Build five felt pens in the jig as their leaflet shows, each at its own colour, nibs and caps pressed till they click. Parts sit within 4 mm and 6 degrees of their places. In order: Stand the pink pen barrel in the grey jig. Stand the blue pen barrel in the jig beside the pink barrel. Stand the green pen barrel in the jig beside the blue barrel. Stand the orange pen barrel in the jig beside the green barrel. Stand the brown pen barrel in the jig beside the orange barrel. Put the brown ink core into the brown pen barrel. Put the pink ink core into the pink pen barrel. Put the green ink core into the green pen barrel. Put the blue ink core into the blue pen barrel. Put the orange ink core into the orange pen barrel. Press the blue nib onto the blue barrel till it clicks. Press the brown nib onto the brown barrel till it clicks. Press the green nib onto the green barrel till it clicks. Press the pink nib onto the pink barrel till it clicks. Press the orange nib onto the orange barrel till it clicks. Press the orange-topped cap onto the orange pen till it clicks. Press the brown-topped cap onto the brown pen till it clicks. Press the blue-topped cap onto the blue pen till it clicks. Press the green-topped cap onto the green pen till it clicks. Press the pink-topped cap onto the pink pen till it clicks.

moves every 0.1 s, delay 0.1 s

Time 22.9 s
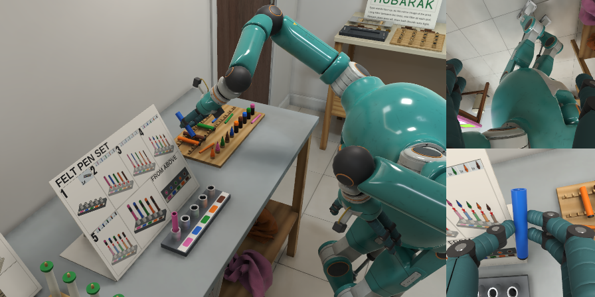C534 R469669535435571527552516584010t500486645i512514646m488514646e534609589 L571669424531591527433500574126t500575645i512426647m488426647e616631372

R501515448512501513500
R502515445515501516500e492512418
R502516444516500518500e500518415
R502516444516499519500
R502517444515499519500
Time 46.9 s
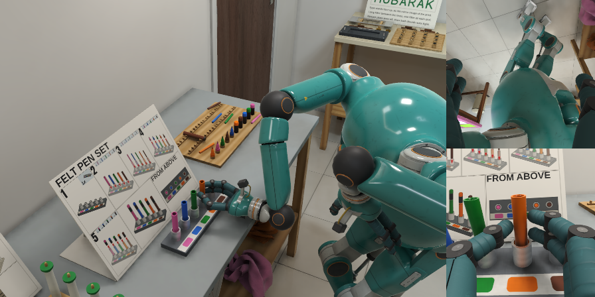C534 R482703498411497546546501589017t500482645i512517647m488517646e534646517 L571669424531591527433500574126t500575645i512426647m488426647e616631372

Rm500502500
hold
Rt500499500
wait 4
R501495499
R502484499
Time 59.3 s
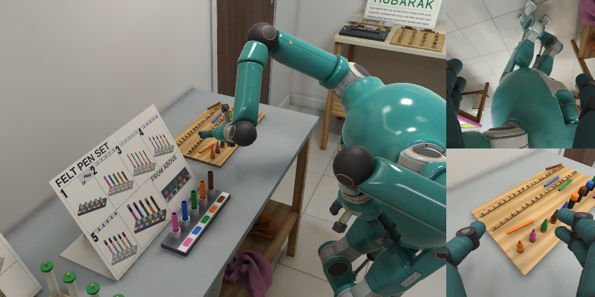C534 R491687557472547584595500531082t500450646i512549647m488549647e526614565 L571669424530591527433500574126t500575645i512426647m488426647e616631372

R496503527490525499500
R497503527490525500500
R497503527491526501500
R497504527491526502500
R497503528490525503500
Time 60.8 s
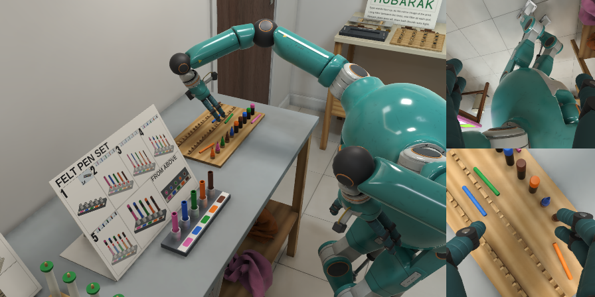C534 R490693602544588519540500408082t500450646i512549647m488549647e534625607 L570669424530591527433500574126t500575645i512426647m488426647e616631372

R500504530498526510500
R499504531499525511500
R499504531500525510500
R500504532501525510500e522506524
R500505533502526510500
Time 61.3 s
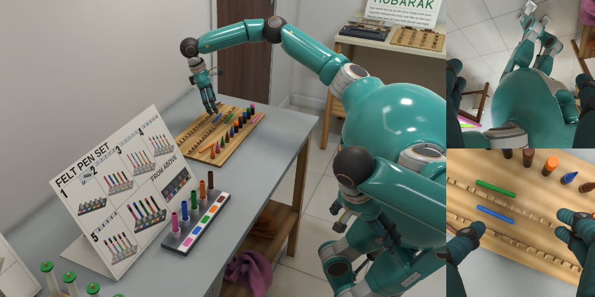C534 R489696619531595497492499400082t500450646i512549647m488549647e545627621 L571669424531591527433500574126t500575645i512426647m488426647e616631372

R500505535503526510500
R499505536504525510500
R499506538504525510500
R499508540505525509500
R499509541506524507500
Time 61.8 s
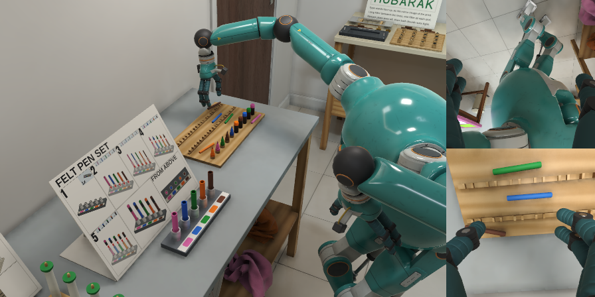C534 R489699638509599493446499416082t500450646i512549647m488549647e556630631 L571669424531591527433500574126t500575645i512426647m488426647e616631372

R499510536505519505500
R500511526504513504500
R500509515503507503500
R500505506501502501500
hold
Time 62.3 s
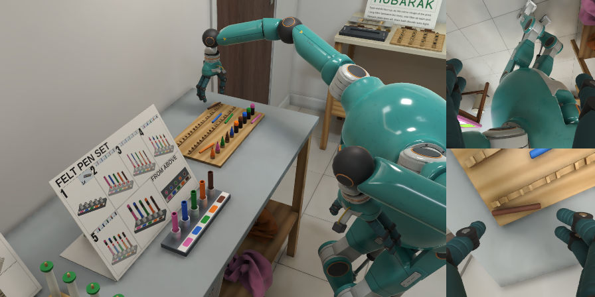C534 R489704655499600499423499437082t500450646i512549647m488549647e560632634 L571669424531591527433500574126t500575645i512426647m488426647e616631372

hold
hold
hold
R501506501500501500500
R502513502
R503518501
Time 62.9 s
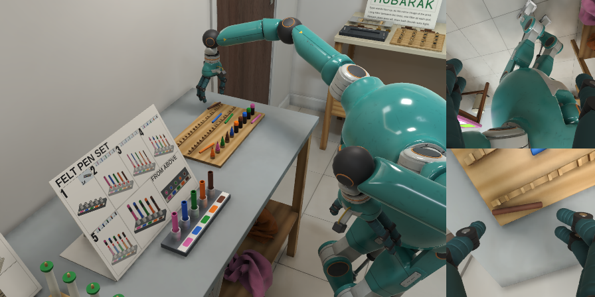C534 R489706655499600499422499437082t500450646i512549647m488549647e559633634 L571669424531591527433500574126t500575645i512426647m488426647e616631372

R502519501
R501517501
R500513500
R500507500
hold
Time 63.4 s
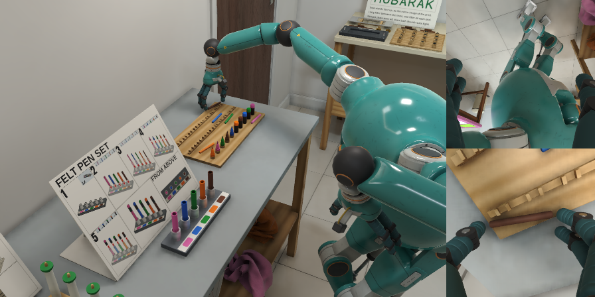C534 R490715656499600500422499437082t500450646i512549647m488549647e558635634 L571669424531591527433500574126t500575645i512426647m488426647e616631372

hold
Rt500506500i500495500m500496500
R500501500i500494500m500495500
hold
Ri500494501m500495500
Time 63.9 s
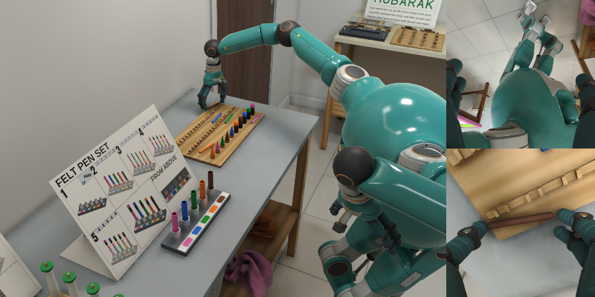C534 R490715656498600499422498437077t500453646i512548646m488547647e558635634 L571669424531591527433500574126t500575645i512426647m488426647e616631372

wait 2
Rt500498500i500499500m500499500
Rt500503500i500495500m500496500
Rt500505500i500494500m500495500
hold
Rt500505500i500492500m500496500
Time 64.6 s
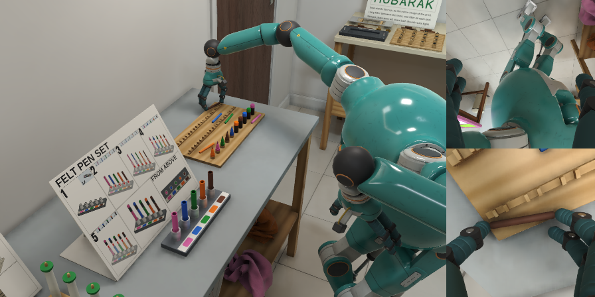C534 R489715656498600499422498437070t500456646i512547647m488540647e558635634 L571669424531591527433500574126t500575645i512426647m488426647e616631372

Ri500491500m500497500
Rt500503500i500492500
Rt500502500m500499500
Rt500501500i500493500
Ri500494500m500501500
hold
Rt500500499m500502500
R501498501i500495500
R501493499
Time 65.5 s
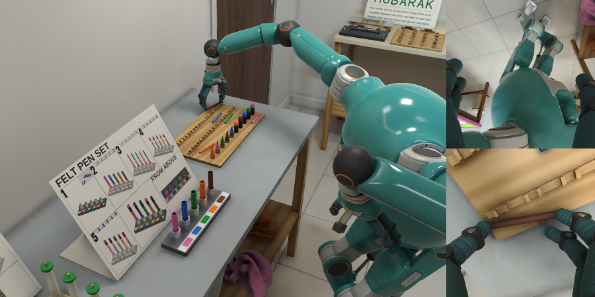C534 R490715656499600499422498437068t500457645i512547646m488537647e558635634 L571669424531591527433500574126t500575645i512426647m488426647e616631372

R498489491500497500500t500501500
R496488483500492500500
R496491477500483499500
R496494473500476499500
R495496474500473500500
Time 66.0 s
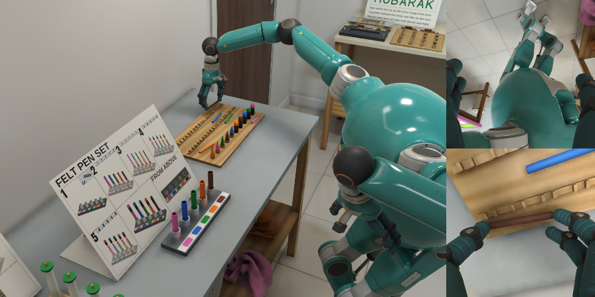C534 R488710648500600499435499424069t500455645i512545646m488538647e559634634 L571669424531591527433500574126t500575645i512426647m488426647e616631372

R495498477500473500500
R496499478499473500500
R497499479499473499500
R496499480500473499500
R496499480500473500500
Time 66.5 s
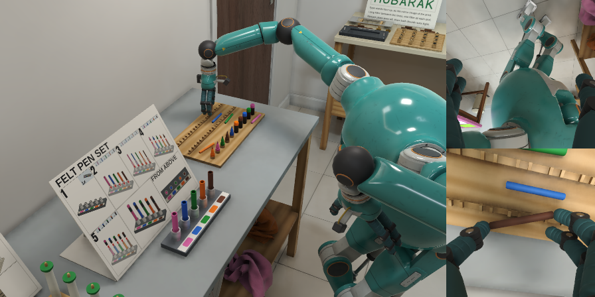C534 R486709635501600499481499402069t500455645i512545646m488538647e558633633 L571669424531591527433500574126t500575645i512426647m488426647e616631372

R497499481500473500500
R497499481500473500500
R496500481500473500500e494497495
R496500480499473500500e493496494
R496499479499473500500
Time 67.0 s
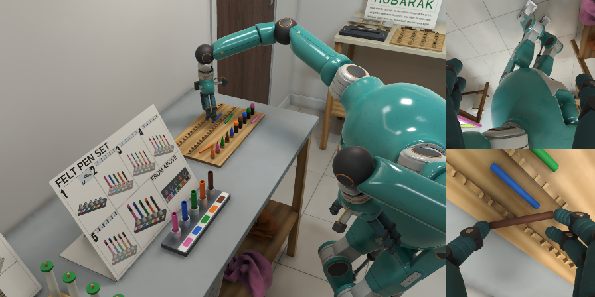C534 R483708625501600500533500405069t500455645i512545646m488538647e555632631 L571669424531591527433500574126t500575645i512426647m488426647e616631372

R496500478500473500500
R496501476500473500500
R495502475500474500500
R496504476500479500500
R497507481500485500500
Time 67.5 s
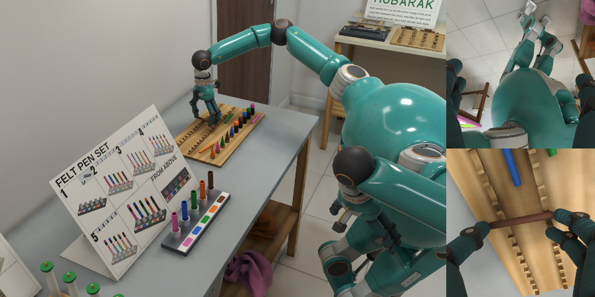C534 R481709612501600500574499433069t500455645i512545646m488538647e551632628 L571669424531591527433500574126t500575645i512426647m488426647e616631372

R498509490499492501500
R499508497
R500506500
R500505501
R500505501
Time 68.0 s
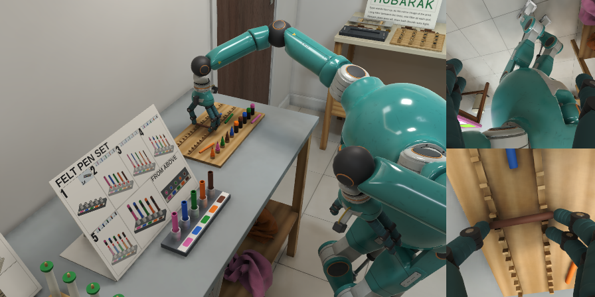C534 R480712608500600500581499441069t500455645i512545646m488538646e549633626 L571669424530591527433500574126t500575645i512426647m488426647e616631372

Rt500503500
Rt500504500m500498500
Rt500505500i500496500m500495500
hold
Rm500496500
R499500500501501500500t500503500i500497500m500498500
Rt500501500i500499500m500499500
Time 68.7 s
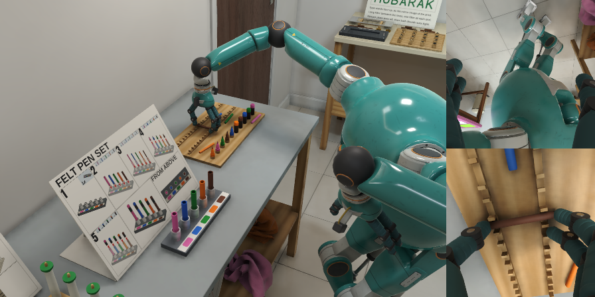C534 R480713608501600500581499441068t500457645i512545647m488539647e549633627 L571669424531591527433500574126t500575645i512426647m488426647e616631372

Rt500499500i500501500m500501500
Rt500497500i500502500m500503500
Rt500496500i500503500m500504500
Rt500495500i500504500m500504500
Rt500494500i500504500m500510500
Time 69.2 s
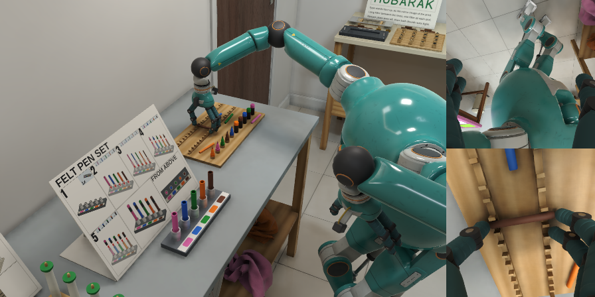C534 R480713608501600500581500441073t500454645i512548647m488542647e548633626 L571669424531591527433500574126t500575645i512426647m488426647e616631372

Rt500496500i500501500
Rm500506500
Rm500501500
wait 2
R500499500
R500490500500501500500
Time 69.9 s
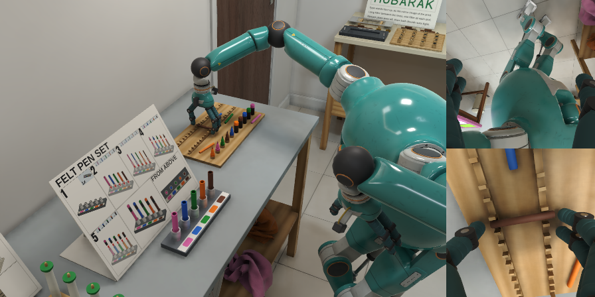C534 R480713608501600501580500441084t500449645i512550647m488550647e548633626 L571669424531591527433500574126t500575645i512426647m488426647e616631372

R500482500500503500500
R500484500500513500500
R500491500500523500500t500504500i500496500m500497500e501495499
R499495500500527500500t500512500i500488500m500489500e500495498
R500496500500527500500i500488500m500489500e500494498
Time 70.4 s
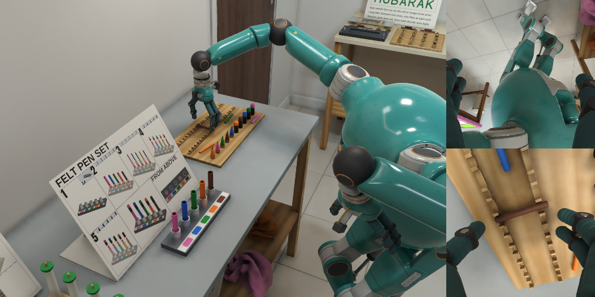C534 R480707608501600500568500426083t500450645i512549647m488550647e550631627 L571669424531591527433500574126t500575645i512426647m488426647e616631372

R500496500500527500500t500509500i500488500m500489500e502497500
R500496500500527500500i500488500m500488500e501498500
R501496500501527500500t500510500i500488500m500488500
R500496500501527500500t500511500i500488500m500488500
R500497500500528500500t500512500i500488500m500487500
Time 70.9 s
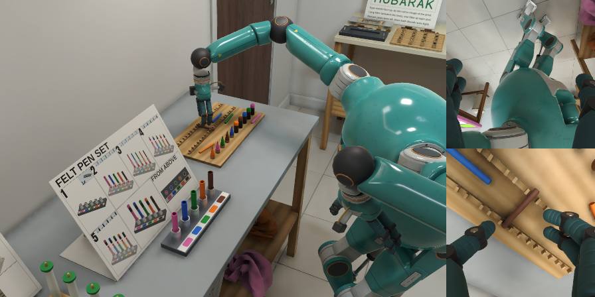C534 R480704608500600500522500403053t500463645i512532647m488533647e550629626 L570669424530591527433500574126t500575645i512426647m488426647e616631372

R500497500500528500500t500512500i500489500m500487500
R501497501500527500500t500511500i500495500m500494500
R502498501500527500500t500505500i500495500m500495500
R501502501500524500500t500502500i500499500
R500506501501520500500t500503499i500496499m500495499
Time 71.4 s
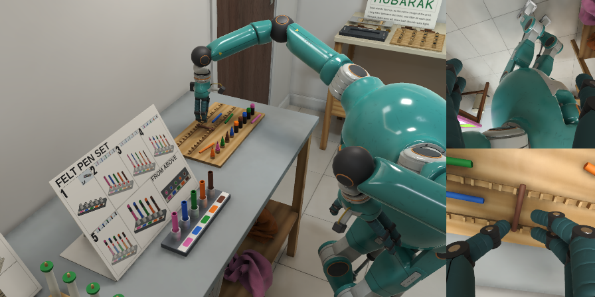C534 R480703608500600500470500404022t500480645i512519647m488519647e551628626 L571669424531591527433500574126t500575645i512426647m488426647e616631372

R500505500501511500500t500502500i500499500m500499500
R500502500500503500500t500503499i500497499m500497499
Rt500501500i500500501m500501500
hold
R500502500i500501500
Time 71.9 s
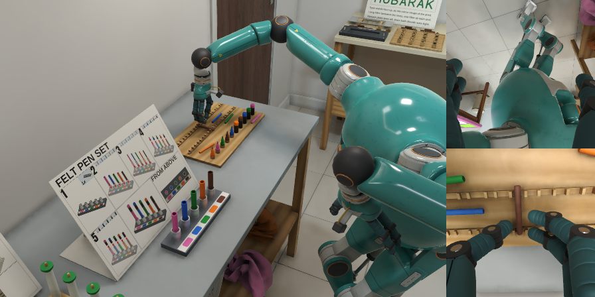C534 R480705609500600501453501412017t500482645i512516646m488516646e550629626 L571669424531591527433500574126t500575645i512426647m488426647e616631372

R501510501499501500500
R501518503
R501521503e497504499
R500519501t500503500i500496500m500496500e497502498
R500512500t500504500m500495500
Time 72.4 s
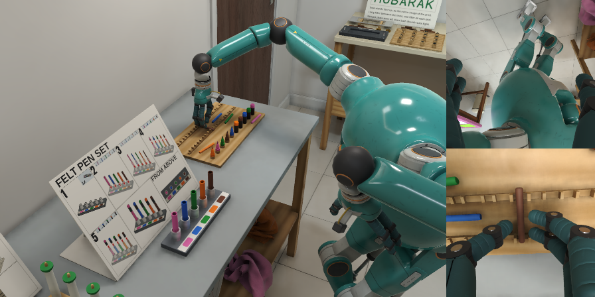C534 R481711610500600500453500412018t500482645i512517646m488517647e550630626 L571669424531591527433500574126t500575645i512426647m488426647e616631372

R500505500i500496500m500495500
Rt500504500i500496500m500495500
R500501500t500504501i500496501m500495500
Ri500496500m500494499
R500502501500501500500t500499500i500495500m500494499
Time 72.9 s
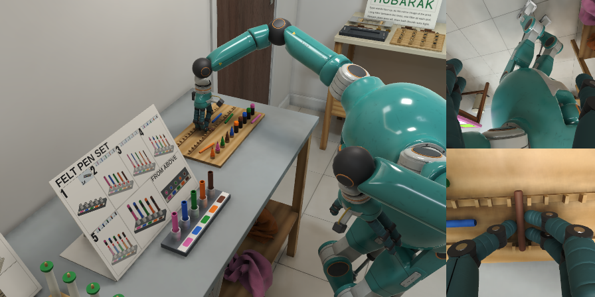C534 R481714609500600500453500412008t500487645i512512647m488512647e549631626 L571669424531591527433500574126t500575645i512426647m488426647e616631372

Rt500503499i500497499m500497499
Rt500508497i500494498m500495498
Rt500513494i500492496m500492496
Rt500514494i500491496m500490496
R500501501t500514494i500490496m500490496
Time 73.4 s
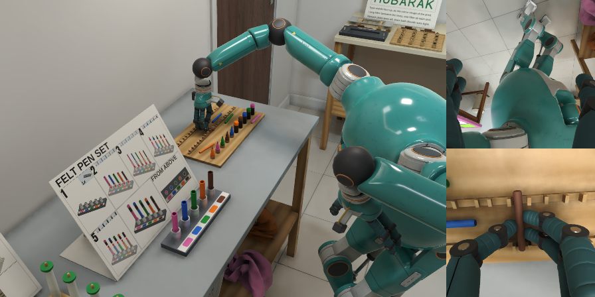C534 R481714609500600500452500412005t500488646i512510647m488510647e549631626 L571669424531591527433500574126t500575645i512426647m488426647e616631372

R500497500
R500493499
R500487492499501499500
R501483482498502497500
R502482469496505492500
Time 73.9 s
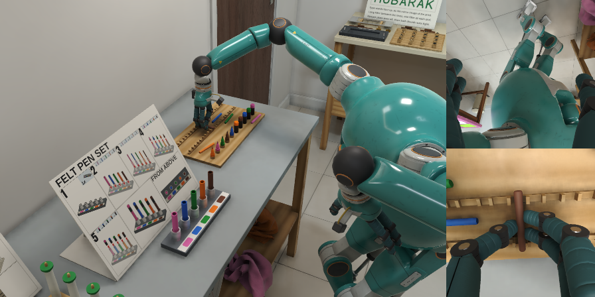C534 R481711608500600499451499413004t500489645i512510647m488510647e549630626 L571669424531591527433500574126t500575645i512426647m488426647e616631372

R502483458493510487500
R501483452490513484500
R502485451488515482500
R502486453486515481500e479506476
R502487456484515482500e482510481
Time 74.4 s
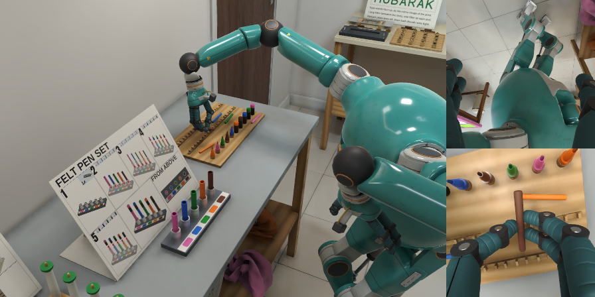C534 R482702585522596482436500424004t500489645i512510647m488510647e539630616 L570669424531591527433500574126t500575645i512426647m488426647e616631372

R502488459483516483500e487512487
R503490461482516484500e492512493
R503489461481516486500
R503489462480516487500
R503490462480516488500
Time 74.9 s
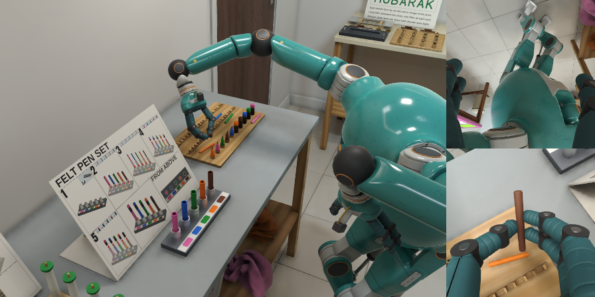C534 R483695561537574444416501445004t500489645i512510647m488510647e532635610 L570669424530591527433500574126t500575645i512426647m488426647e616631372

R504490461479516489500
R504489459478516490500
R505489458478516491500
R505488455478516493500
R505488452478516495500
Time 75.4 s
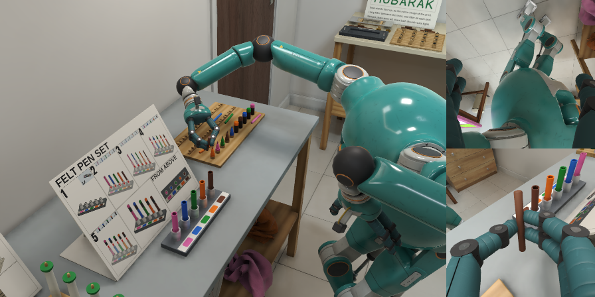C534 R485688538527537411404502472004t500489645i512510647m488510647e535642615 L571669424531591527433500574126t500575645i512426647m488426647e616631372

R505489452480514496500
R505491456484512498500e498516500
R505497466489509499500e496514497
R504503477493505500500e496512496
R502503488
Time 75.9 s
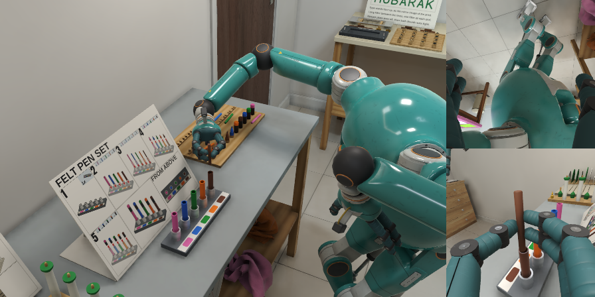C534 R486682514506505400400503494004t500489645i512510647m488510647e535651617 L571669424531591527433500574126t500575645i512426647m488426647e616632372

R500501496499501500500
hold
hold
R500503502499500501500
R500507503
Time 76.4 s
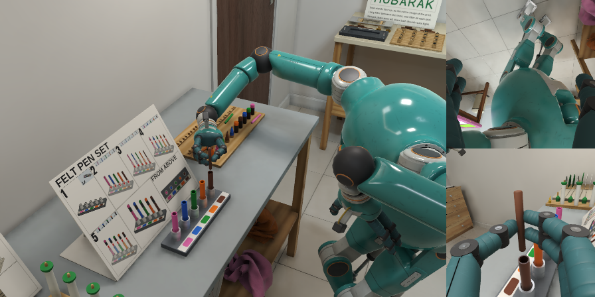C534 R486683511504502400400502496004t500489645i512510647m488510647e534653616 L571669424531591527433500574126t500575645i512426647m488426647e616631372

R500509502
R500508500
R500507500
R500506500
R500507500
